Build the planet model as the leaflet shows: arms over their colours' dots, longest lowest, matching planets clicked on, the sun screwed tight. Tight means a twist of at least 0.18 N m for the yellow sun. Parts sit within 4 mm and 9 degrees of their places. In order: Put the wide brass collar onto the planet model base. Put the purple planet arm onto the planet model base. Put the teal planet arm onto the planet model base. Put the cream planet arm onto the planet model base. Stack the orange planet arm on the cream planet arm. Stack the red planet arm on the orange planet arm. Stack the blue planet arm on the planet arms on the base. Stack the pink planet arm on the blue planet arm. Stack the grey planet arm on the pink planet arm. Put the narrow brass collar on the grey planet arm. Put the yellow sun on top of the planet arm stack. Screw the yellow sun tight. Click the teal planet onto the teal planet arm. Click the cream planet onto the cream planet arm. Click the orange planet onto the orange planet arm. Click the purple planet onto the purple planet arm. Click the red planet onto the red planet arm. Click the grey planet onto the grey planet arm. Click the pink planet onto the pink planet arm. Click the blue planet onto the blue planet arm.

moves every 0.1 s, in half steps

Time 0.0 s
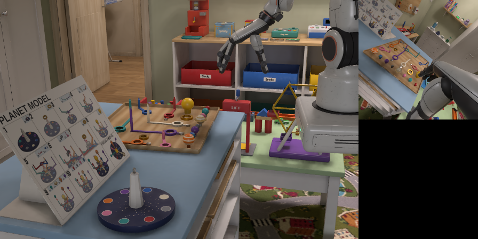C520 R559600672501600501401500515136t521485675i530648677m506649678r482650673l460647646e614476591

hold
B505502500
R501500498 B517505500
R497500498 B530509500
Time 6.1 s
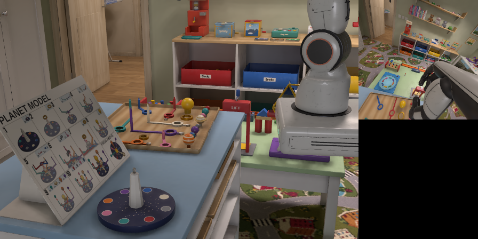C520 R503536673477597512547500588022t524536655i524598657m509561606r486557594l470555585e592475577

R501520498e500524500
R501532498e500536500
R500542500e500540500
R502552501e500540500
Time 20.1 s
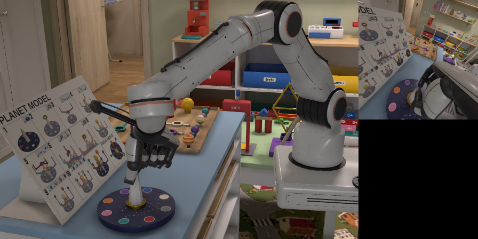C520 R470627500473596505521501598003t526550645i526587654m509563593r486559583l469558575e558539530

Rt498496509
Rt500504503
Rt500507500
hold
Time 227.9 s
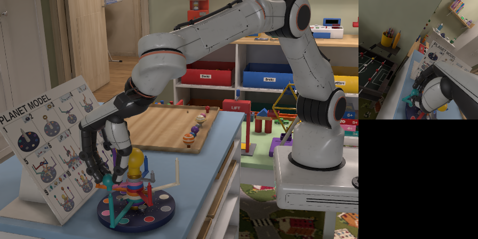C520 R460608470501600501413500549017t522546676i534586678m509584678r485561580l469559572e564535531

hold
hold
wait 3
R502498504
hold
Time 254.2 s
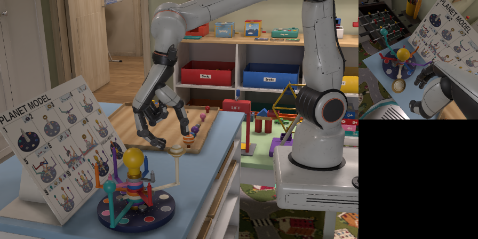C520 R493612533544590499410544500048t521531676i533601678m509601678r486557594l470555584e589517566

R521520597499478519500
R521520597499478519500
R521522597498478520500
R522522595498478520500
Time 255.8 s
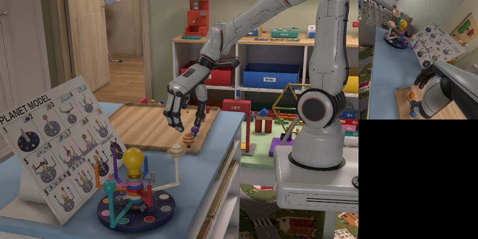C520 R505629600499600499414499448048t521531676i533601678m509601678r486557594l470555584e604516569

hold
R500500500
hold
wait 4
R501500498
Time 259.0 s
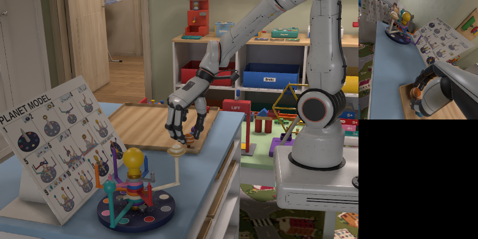C520 R505640600500600499414499448035t521537677i534592678m509593678r486557594l470555584e598516573

Rt501511498i499496499m500496499r500500496l500501497
Rt501516497i499494499m500494498l501501496
Rt501513497m500494498r500500496l501501496
R500492500t501514497i499492498m500492498r500500496l501501496
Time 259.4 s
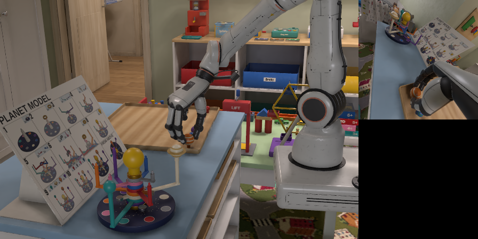C520 R505640600500600499414500448032t522539676i533593678m509592678r486557589l470556580e598516573

R500480500r500500496
R494472488500502500500r500501496l500501497
R481474468500508500500r500501496l500501497
R467476446501512498500
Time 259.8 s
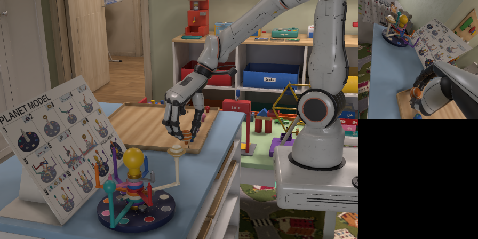C520 R503635597500600500413500451031t521539676i533592678m509592678r486558585l470558576e602516571

R455472428500514500500r499501496l500501497
R447468418499518502500
R445468414499518502500
R447468415501518503500m499493497r500502498l500501499
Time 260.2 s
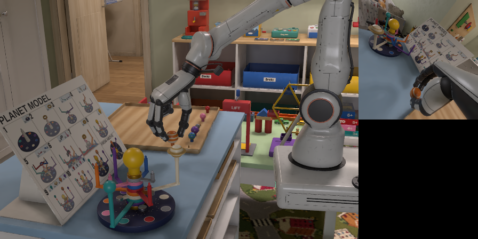C520 R492629580501600500408501462031t521539676i534592678m509592678r486558581l469559573e606516569

R447468415501518503500
R447468415499518502500
R449470416498518503500
R449468416498518503500
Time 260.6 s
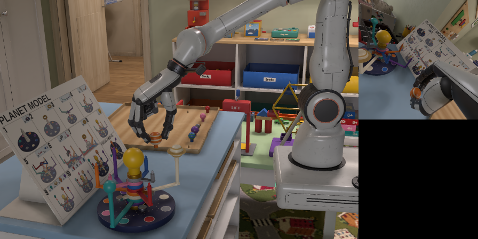C520 R480622561501600501403501475031t521539676i533592678m508591678r486560580l469560572e604516570

R449468419499516502500
R447470418499516502500
R447468415498518503500
R449468416499518502500
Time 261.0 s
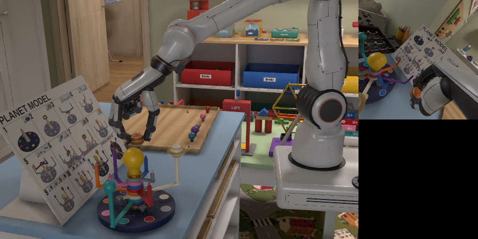C520 R468616543501600500401501489031t521539676i533592678m508591678r486560580l469560572e595516569

R447468415499518502500
R446470417501518503500
R446468417501518503500
R447468415499518502500
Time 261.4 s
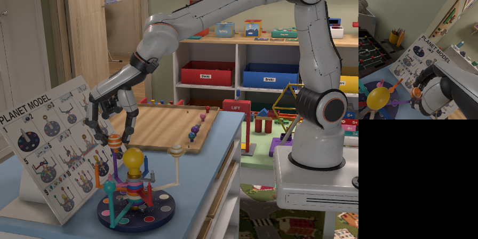C520 R455609524501600501400501503031t521539676i533592678m508591678r486560580l469560572e582519562

R449470419499518502500
R456478431499516502500
R470500452499510502500
R484512474499504502500
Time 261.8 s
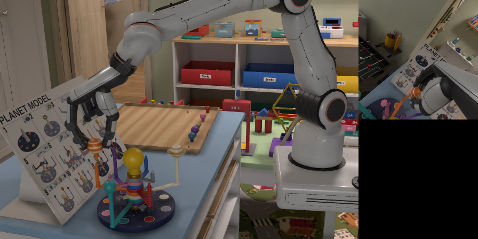C520 R445606509501600500401501515031t521539676i533592678m508591678r486560580l469560572e570524554

R494510491
hold
R503498502499500502500
hold
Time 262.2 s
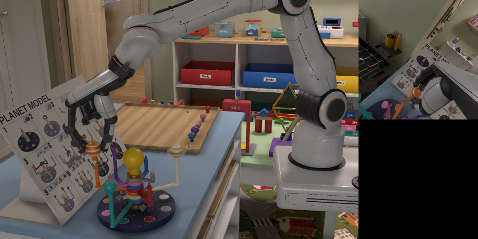C520 R445607508500600500401500515031t521539676i533592678m508591678r486560580l469560572e569524553

hold
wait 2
R502496504
R504496505
hold
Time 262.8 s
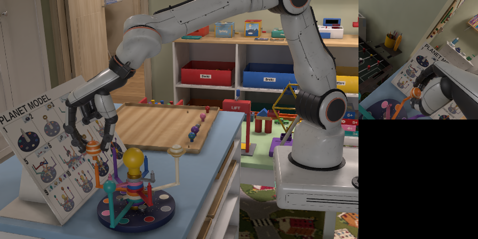C520 R445607508500600500401500515031t521539676i533592678m508591678r486560580l469560572e569524553

hold
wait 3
R501506503
R501514503
R502516504
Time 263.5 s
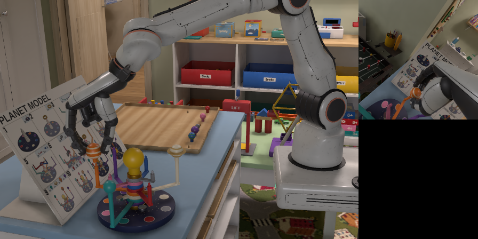C520 R445609508500600500401500515031t521539676i533592678m508591678r486560580l469560572e569524553

R503510502
R502508501
R502508501
R502506501
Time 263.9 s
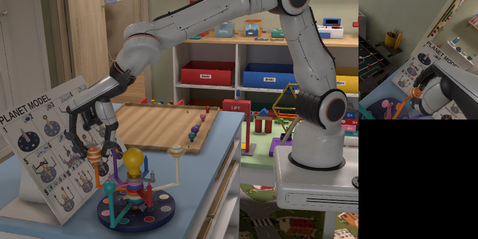C520 R445611508500600500401500515031t521539676i533592678m508591678r486560580l469560572e569525553

hold
hold
R502506501
R502514501
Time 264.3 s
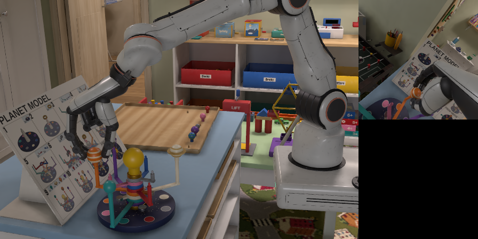C520 R445611508500600500401500515031t521539677i533591678m508591677r486560580l469560572e568525553

R502518501
R501522503
R501522503
hold
R503512502
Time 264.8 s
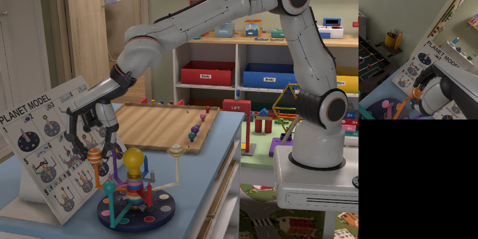C520 R445612508500600499401500515031t521538676i533591677m508590677r486560580l469560572e568525553

R503504502
R501498503
R501492503
hold
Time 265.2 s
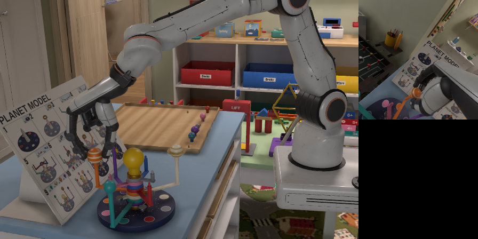C520 R445612508500600500401500515031t521538677i533591678m508590677r486560580l469560572e568525553

hold
Rt501512498i500495499m500496499r500501500
R502494501t500504499i500498499m500499499
Rt500499500i500501500m500501500r500499500
Rt500499500i499502500m500501500r500499500
Rt500499500i500502500m500502500
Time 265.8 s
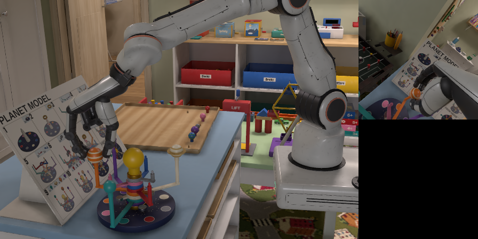C520 R445611508500600500401500515035t521536677i533592678m508591677r486560580l469560572e569524553

Rt500498500i500503500m500503500
Rt500496500i500504500m500504500
hold
Rt500499499i500503500m500504500r500500505l501497504
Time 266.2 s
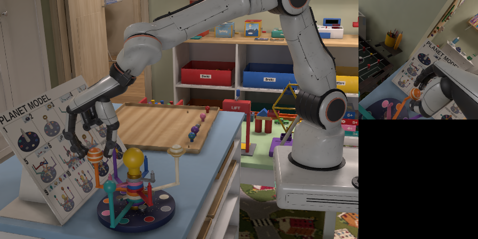C520 R445611508500600500401500515043t521532677i533596678m508596677r486560580l469560573e569525553

Rt500501499r500499505l500498504
Rt500502500r500498510l501497507
Ri500501500
Rr499499506l500500502
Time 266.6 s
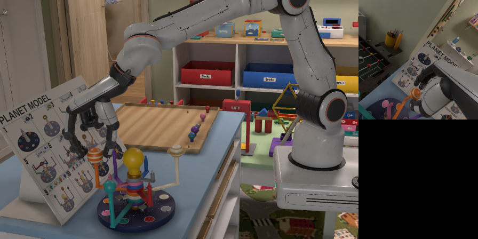C520 R445611508500600500401500515043t521534677i533598678m508598677r486557591l470556580e569525553

Rm501501501r499500503l500500502
Rr500500503l500500502
R502496501t500503500i500499500m500498500r500500502l501499504
R502484501i500501500m500499499
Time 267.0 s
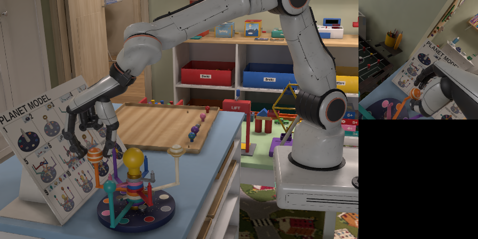C520 R445611508500600500401500515042t521535677i533598678m509599678r486557594l469556583e569525553

R502470504t501507499i500498500m500497499r500500498l501500500
R508460510500502500500t500502500i500497500m500497500r500500499l501500501
R514462522502504501500t500504499i500499500m500499500l501500500
R528480548503510499500t499498500i500500501m500500501r500500501l500500501
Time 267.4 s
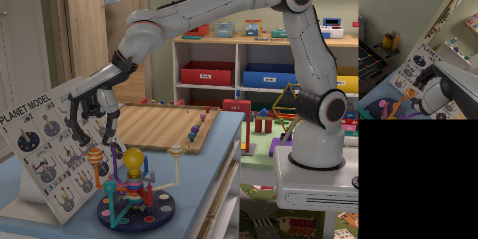C520 R446604511500600500401500517035t522539676i533596678m509595677r486557593l470555584e571523555

R541506574504516498500t500501500i500500501m500499500
R550520590504520498500t500505499i500497499m500497499r500500497l500501498
R551520591506520499500t500499500i500498499m500499500r500500501l500500501
R551520591507520497500i500499500r500500501
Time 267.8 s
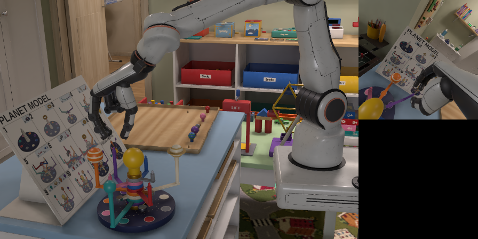C520 R457608531500600503405499532032t522541676i533594677m509594677r486557593l469556584e581519561

R553522592507520497500
R552522594505520496500l501500500
R553520592505518496500
R552520594508520496500
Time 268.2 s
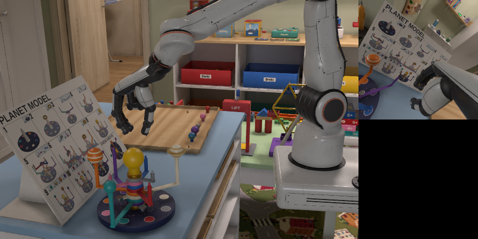C520 R467612549502600505410500543035t521539676i533595678m509595678r486557594l470555585e591517566

R552522594508520496500
R552522594506520495500
R552522594505520496500
R550522593507520497500
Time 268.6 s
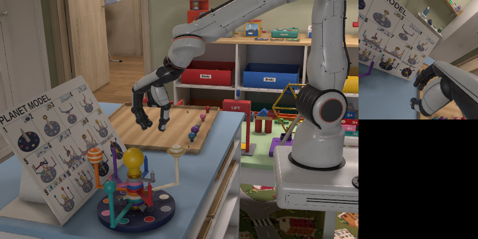C520 R478617569505600508417500556035t521538676i533595678m509595678r486557594l470555585e599516569

R550522593508520496500
R551522591506520495500
R552522594505520496500
R552522594505520496500
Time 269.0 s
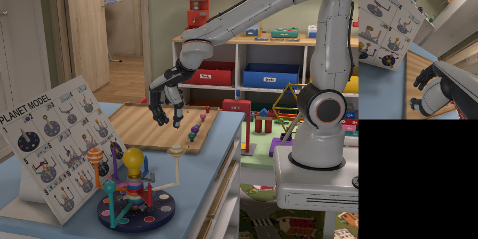C520 R491622592509599509428500570035t521538676i533595678m509595678r486557594l470555585e606516570

R552522594506520495500
R549522592506520495500
R550522593506520495500
R549522592506520495500
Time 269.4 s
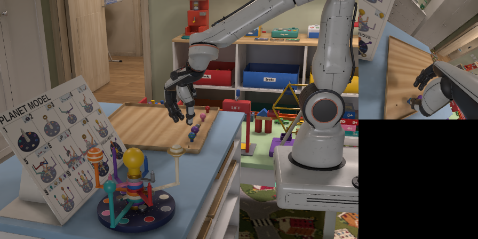C520 R502627612514599510439501579035t521538676i533595678m509595678r486557594l470555585e608516569

R548520586505520496500
R537516569505516496500
R528512551505510496500
R515506527504506498500
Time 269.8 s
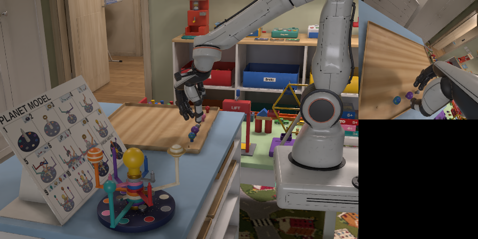C520 R510631625518598509448501585035t521538676i533595678m509595678r486557594l470555585e607516569

hold
hold
hold
hold
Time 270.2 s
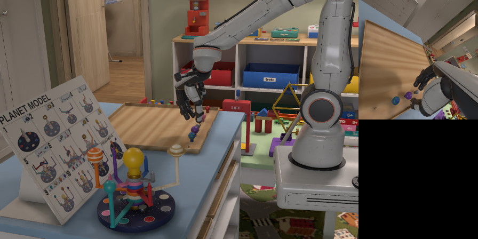C520 R510631626518598510448501586035t521538676i533595678m509595678r486557594l470555585e606516569

R502500501
hold
hold
R500502500
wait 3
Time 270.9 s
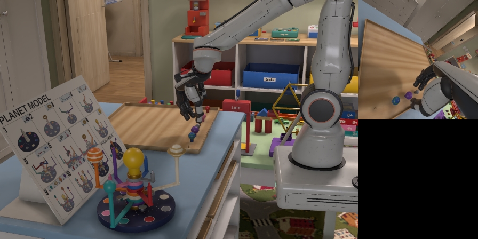C520 R510631626518598510448500586035t521538676i533595678m509595678r486557594l470555585e606516569

R501522498
R501546498
R500552500
R500538500502500501500
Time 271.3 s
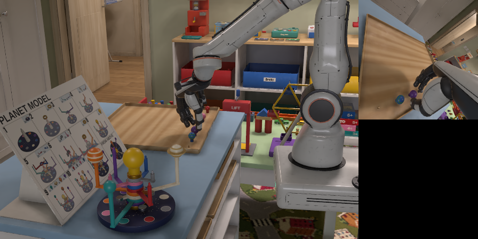C520 R510639625518598510448501586035t521538676i533595678m509595678r486557594l470555585e601516570

R503520499
hold
hold
hold
hold
